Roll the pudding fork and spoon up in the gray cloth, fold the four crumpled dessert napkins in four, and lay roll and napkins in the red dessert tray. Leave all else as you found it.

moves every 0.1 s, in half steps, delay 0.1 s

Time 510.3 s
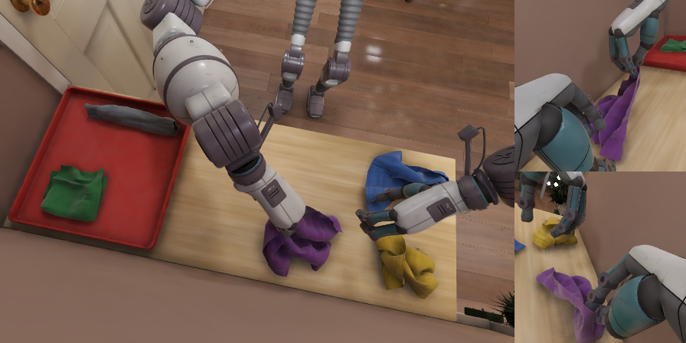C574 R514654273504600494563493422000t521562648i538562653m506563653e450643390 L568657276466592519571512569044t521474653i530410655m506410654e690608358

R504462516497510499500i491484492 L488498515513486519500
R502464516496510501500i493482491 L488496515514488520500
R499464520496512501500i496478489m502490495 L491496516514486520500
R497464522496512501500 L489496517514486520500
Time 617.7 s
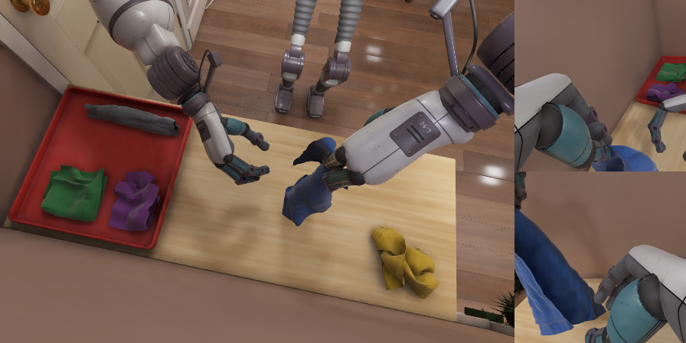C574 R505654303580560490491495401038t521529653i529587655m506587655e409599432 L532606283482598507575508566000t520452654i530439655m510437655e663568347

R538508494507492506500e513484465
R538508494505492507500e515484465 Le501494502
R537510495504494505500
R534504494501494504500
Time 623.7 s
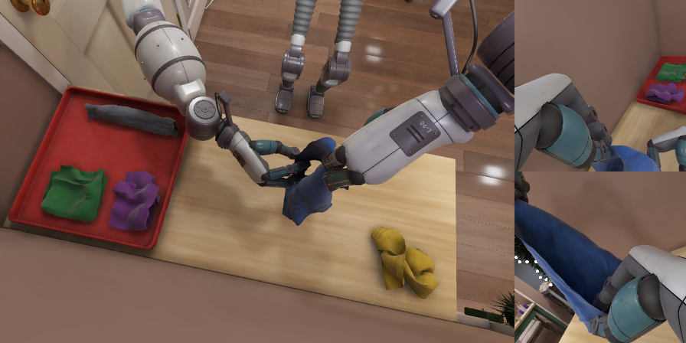C574 R528659302598519507507500400000t521545654i529564655m506566655e422643426 L532605283482598507575509566000t520452654i530439655m510437655e663567347

hold
Rt502515495i500488496m500496498
Rt503529489i499479492m501491495
Rt505539482i498473487m501488493
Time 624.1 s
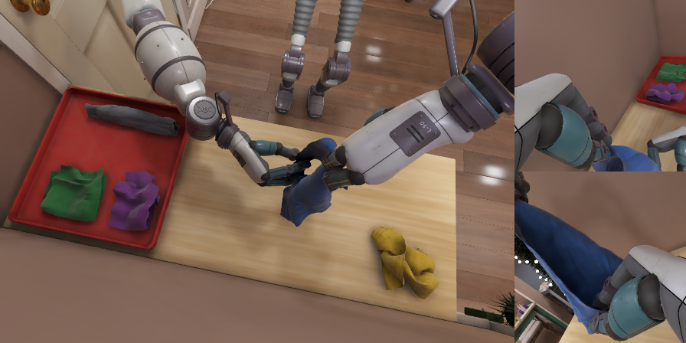C574 R528659302598519507507500400000t521547654i530565655m506562655e422643426 L532605283482598507575509566000t520452654i530439655m510437655e663567347

hold
hold
hold
Rt506536483
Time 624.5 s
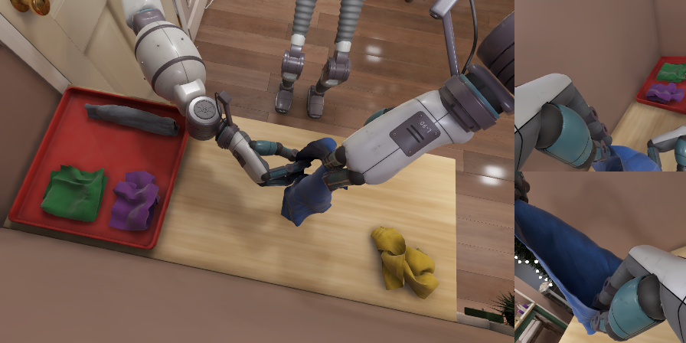C574 R528659302598519507507500400000t520549653i530564655m506560654e422643426 L532605283482598507575509566000t520452654i530439655m510437655e663567347

hold
hold
hold
hold
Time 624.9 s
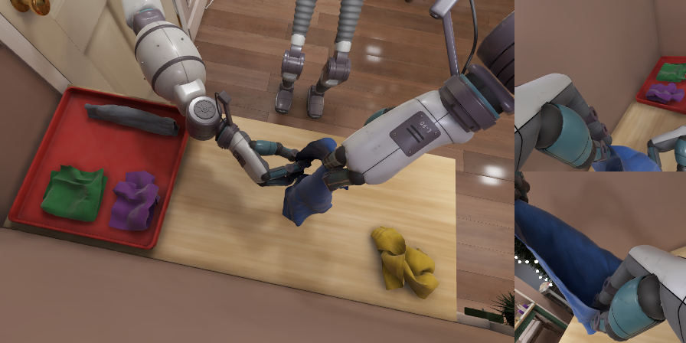C574 R528659302598519507507500400000t520550653i531564655m506560654e422643426 L532605283482598507575509566000t520452654i530439655m510437655e663567347

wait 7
R492496501499500504500 L501502502500498500500
R482490502499502509500
R473484501498502513500 L501502504500496500500
R471486502500502517500 L499502504
R467484502499502520500 L499504504502496499500
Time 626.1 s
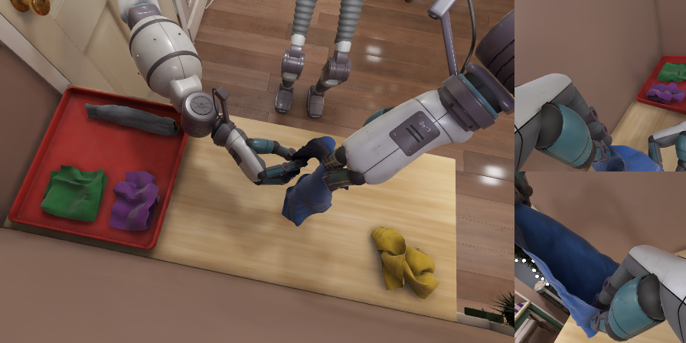C574 R525658302597524506506500400000t520550653i531564655m506560654e420638427 L532606283482598507574509567000t520452654i530439655m510438655e663567347

R465482502499502520500e476440505 L499506504502496499500
R460482502499502522500e477438506 L499506504500496500500
R460480502500502523500e477436508 L500506506500496500500
R458480502498502524500e479436508 L500506506499496498500
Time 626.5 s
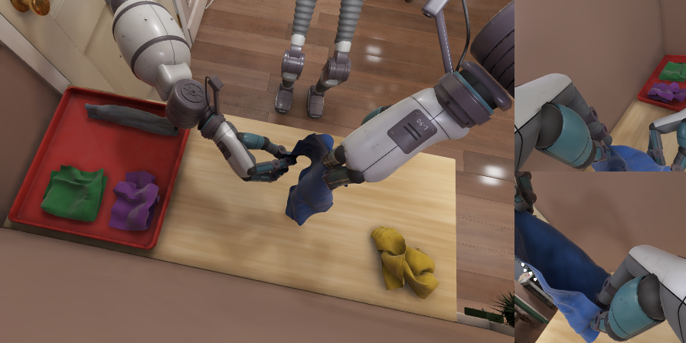C574 R518655302593537505505500400000t520550653i531564655m506560654e415627428 L532607284482598507572508569000t520452654i530439655m510438655e663566348

R458478502498502524500 L500506506499494498500
R458478502499502526500 L498506507500494500500
R460476502499502526500 L498506507502494499500
R462476501499502526500 L501506508502494499500
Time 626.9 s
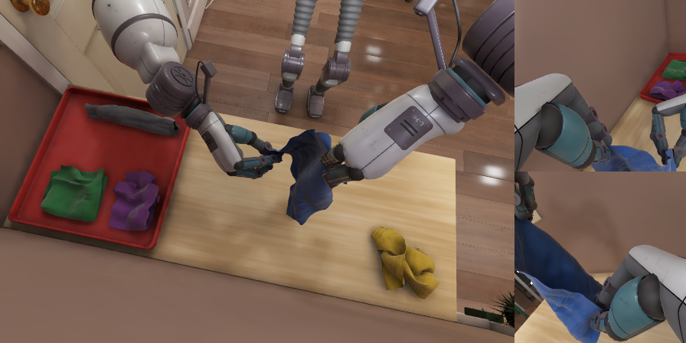C574 R508651303584554502503500400000t520550653i531564655m506559653e411612430 L532608285482598507569508572000t520452654i530439655m510438655e664565348

R463476503501502525500 L500506506500494500500
R463476503501502525500 L500506506500494500500
R467476502499502526500 L499506509500494500500
R470476500498502524500 L501506508500494500500
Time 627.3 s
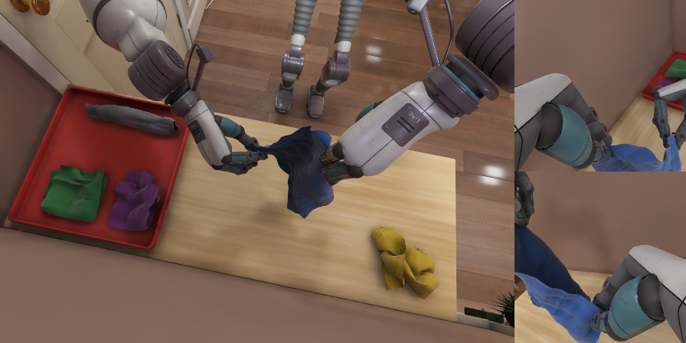C574 R501647303575566501501500400000t520550653i531564655m506559653e409606432 L532609286482598506566507575000t520452654i530439655m510438655e664565348

R475474501500502523500 L501508508500492500500
R477474500500504523500 L500508506502492499500
R478472499500504523500e499468498 L498508507501494497500
R479470501499504526500e499466498 L500506506501494497500
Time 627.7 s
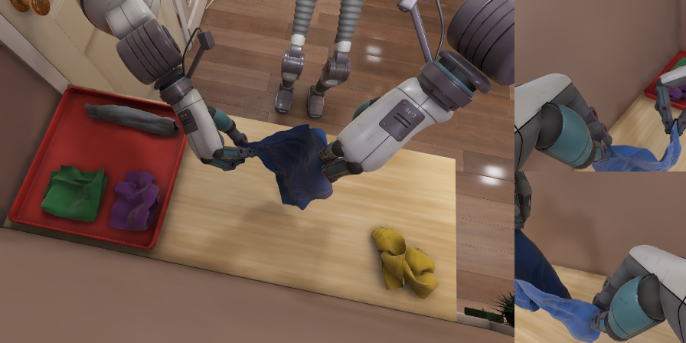C574 R495643303563577499499500400000t520550653i531564655m506559653e408601433 L532611288482598506562507578000t520453654i530439655m510438655e665564349

R479466501499502526500e501468496 L501506508500494500500e501488504
R481466501500504528500 L501508508500494500500
R483460500500504528500 L501506508500494500500
R483462500500504528500 L499506509500494500500
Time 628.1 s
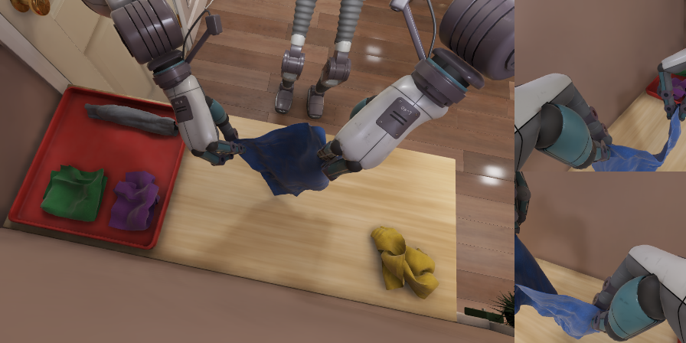C574 R490637303549587497497498400000t520550653i531564655m506559653e408594432 L532612290482598506559506580000t520452654i530439655m510438655e665562349

R480460499500504528500 L500506506500494500500
R483460500501504527500 L500506506502494499500
R485460499501504527500 L500506506501494497500
R487462498501504525500 L500506506499494498500
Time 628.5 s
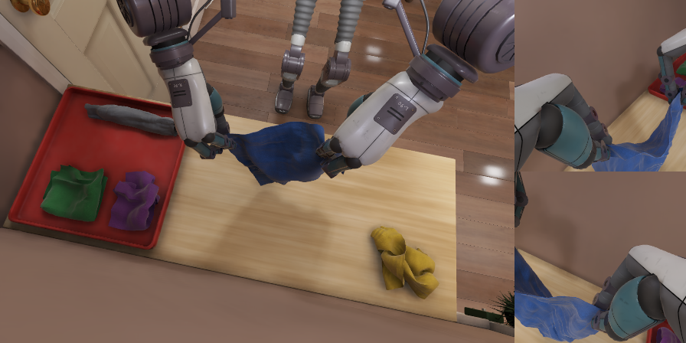C574 R485629303532595496494497400000t520550653i531564655m506559653e409590430 L532613291482598505556506583000t520452654i530439655m510438655e665562350

R487464500499504526500e507468485 L500506506500494500500
R487468500500504523500 L499506504
R489468500499504522500 L499504504500496500500
R491472499501504519500 L499504504500496500500
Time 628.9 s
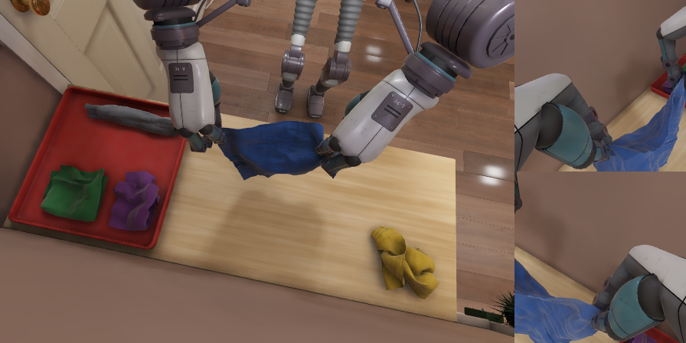C574 R482622303515599495491496400000t520551653i531564655m506559653e411584427 L532615292482598505553505585000t520452654i530439655m510438655e665561350

R491476499500504517500 L499504504500496500500
R491480499499502515500 L499504504
R494484500500502513500 L499502503499498498500
L501502502
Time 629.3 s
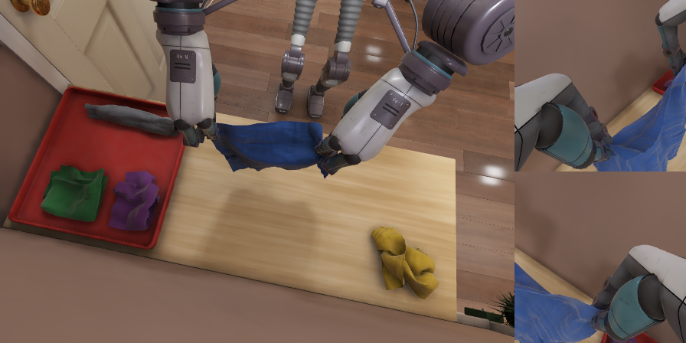C574 R479617303503600494490495401000t520551653i531564655m506559653e412581425 L532615293482598504551505586000t520452654i530438655m510438655e665561350

L500500500500498500500
hold
hold
R500500500
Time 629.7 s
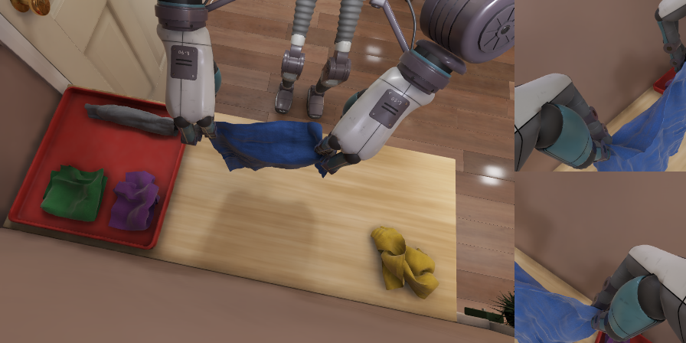C574 R479616303500600494489495401000t520551653i531564656m506559653e413580424 L532616293482598504550505587000t520452654i530438655m510438655e665561350

hold
hold
hold
hold
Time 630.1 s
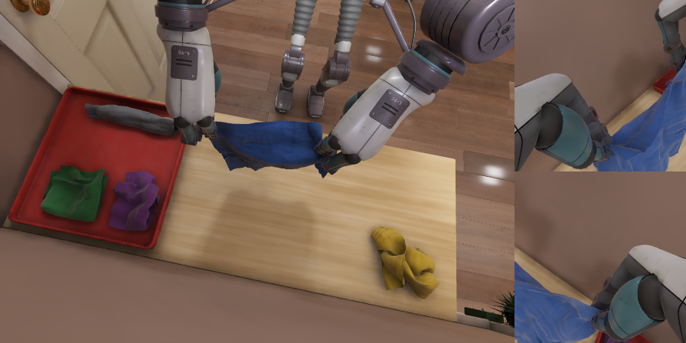C574 R479616303500600495489495401000t520551653i531564656m506559653e413580424 L532616293482598504550505587000t520452654i530438655m510438655e665561350

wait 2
R504496499 L502504499503500501500
R510494498 L504510501504500505500
R518490496 L508516499505498507500
R521488494 L510518498505498509500
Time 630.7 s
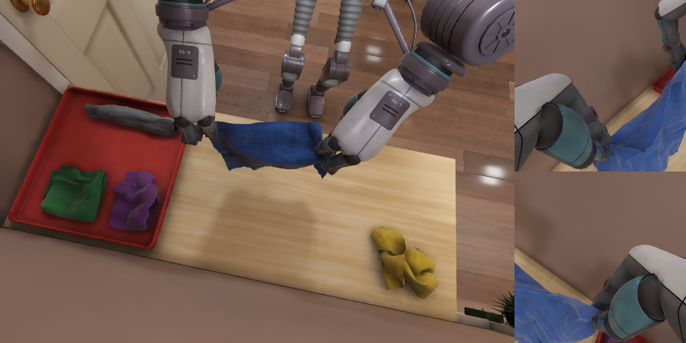C574 R480615303500600494489494401000t520551653i531564656m506559653e413580423 L532616293481598505550505587000t520452654i530438655m510438655e666562350

R523484494501502502500 L510520498506498511500
R524484495 L510524498506498511500e522522503
R528482494500502500500 L511526500507498512500e520520503
R528482494 L512524498509498512500e525526504
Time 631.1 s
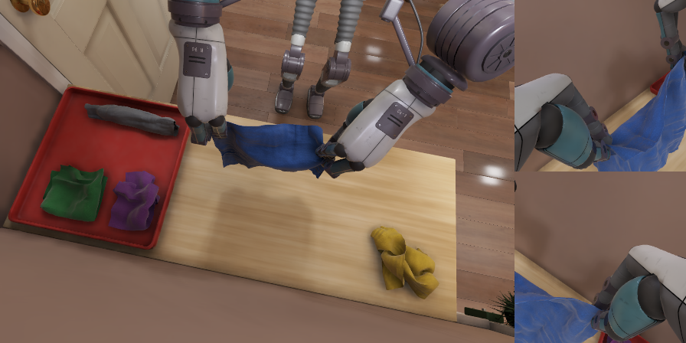C574 R484612302499600495488495401000t521551653i531564656m506559653e415578420 L534621293475596509548505587000t520453654i530439655m510438655e669567350

R528484494500502500500 L513528500509496512500e525530504
R530480493 L510526498507496512500
R528484494 L511528500507498512500
R526480495 L510522498507498512500
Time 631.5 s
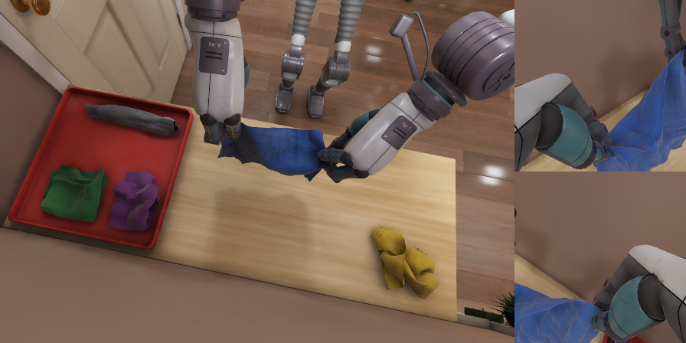C574 R490609301500600495487495401000t521551653i531564656m506559653e418576416 L536626293467593513546504589000t520453654i530439655m510438655e674572351

R526484495501502502500 L510522498508498510500
R522488496e512484485 L508520499508498510500
R518490496 L506518500505498509500
R514492497 L504512501503498508500
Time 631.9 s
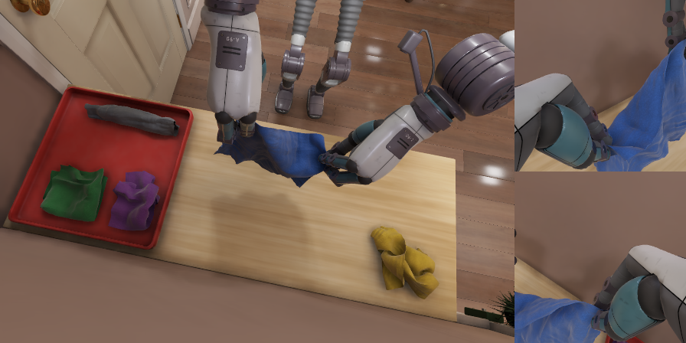C574 R495605300499600495486495401000t521551653i531564656m506559653e420573412 L537630293460590517545503589000t520453654i530439655m510438655e678577351

R508494499 L503508501
L502502499
hold
hold
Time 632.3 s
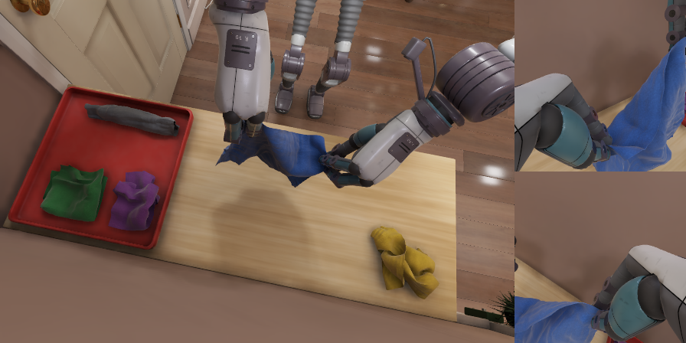C574 R497604299499600495486495401000t521551653i531564656m506559653e421572410 L538632293456588518544503590000t520453654i530439655m510438655e680580352

hold
hold
hold
hold
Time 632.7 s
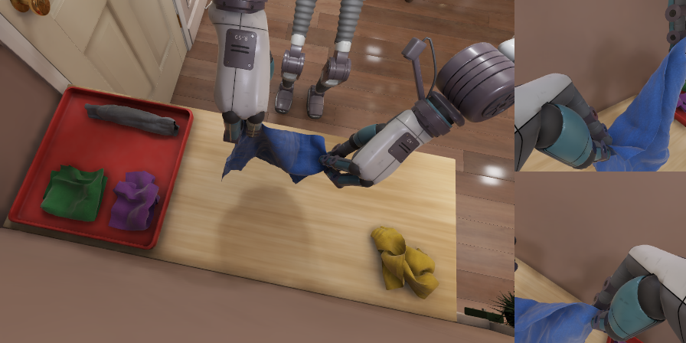C574 R497604299499600495486495401000t521551653i531564656m506559653e421572410 L538632293456588518544503590000t520453654i530439655m510438655e680580352

Lt505470487i498516493m497508495
Lt503494495i499493500m497493498
Lt502514499i500479501m498483500
Lt503520500i502475500m498475501
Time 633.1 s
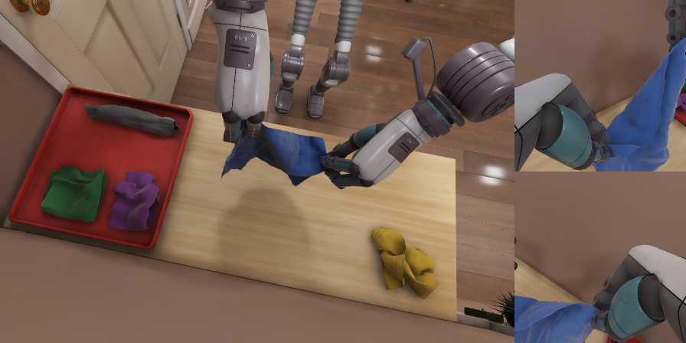C574 R497604299499600495486495401000t521551653i531564656m506559653e421572410 L538632293456588518544503590000t518453654i528437655m507437654e680580352

Lt502523501i502477499m499479501
Lt500511500i501490499m499489499
Lt500502500m500497499
hold
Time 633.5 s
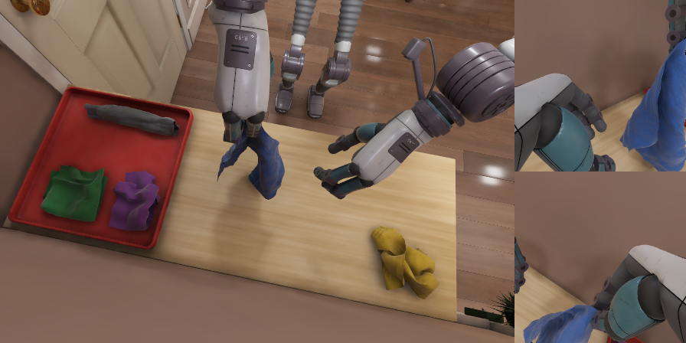C574 R497604299499600495486495401000t521551653i531564656m506559653e421572410 L538632293456588518544503590040t521473653i530412654m506412655e680580352

Li499501500
hold
hold
hold
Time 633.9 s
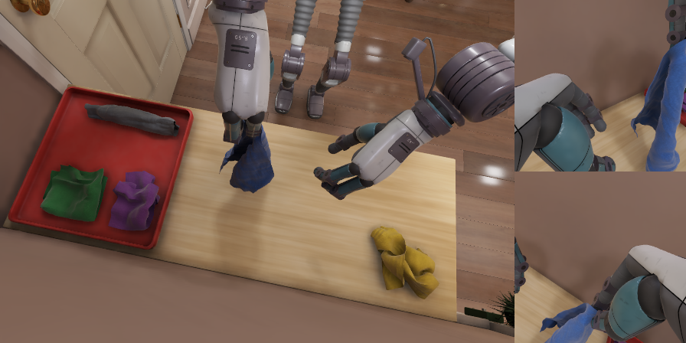C574 R497604299499600495486495401000t521551653i531564656m506559653e421572410 L538632293456588518544503590039t521471653i530412654m506412654e680580352

hold
hold
hold
hold
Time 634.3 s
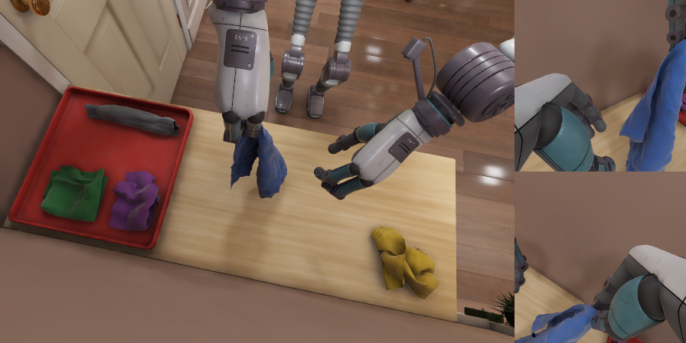C574 R497604299499600495486495401000t521551653i531564656m506559653e421572410 L538632293456588518544503590039t521471653i529413654m506412654e680580352

hold
hold
L508504499503500503500
L519508499505498507500
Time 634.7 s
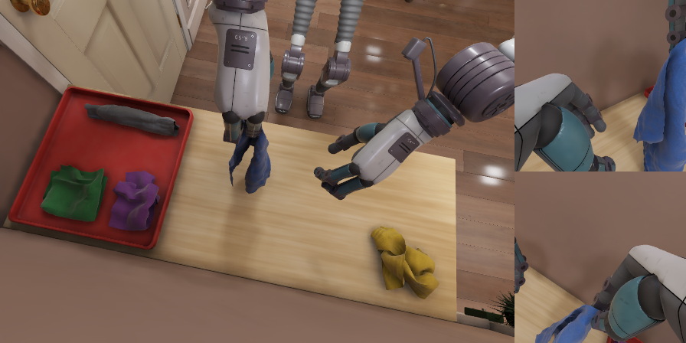C574 R497604299499600495486495401000t521551653i531564656m506559653e421572410 L538632293456588518544503590039t521471653i529413654m506412654e680580352

L531512497508496510500
L533514498509496512500
L535516498509494514500e537524519
L531516497509494514500e537522520
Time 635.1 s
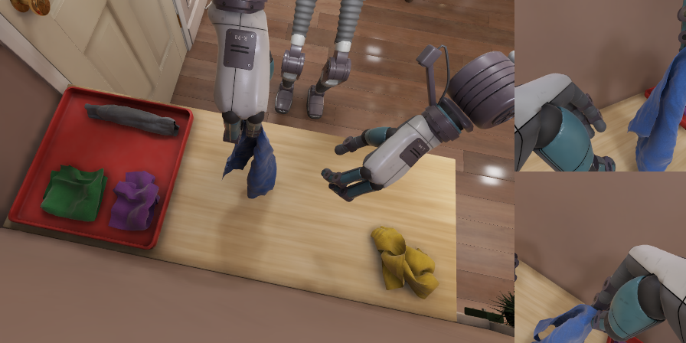C574 R497604299499600495486495401000t521551653i531564656m506559653e421572410 L543634293451585521542502591039t521471653i529413654m506412654e685584354

L525516499510494516500e530524517
L517516500510496516500
L511522502507496514500
L504518501507496514500
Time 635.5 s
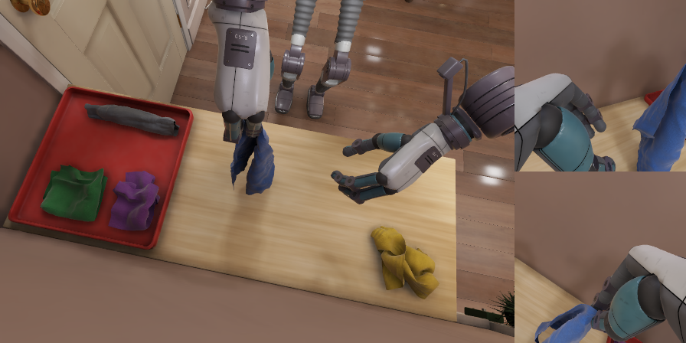C574 R497604299499600495486495401000t521551653i531564656m506559653e421572410 L548637293442578524538500592039t521471653i529413654m506412654e691589358

L501520502508498516500
L501522504507498519500
L501524504507496519500
L501526504507496519500
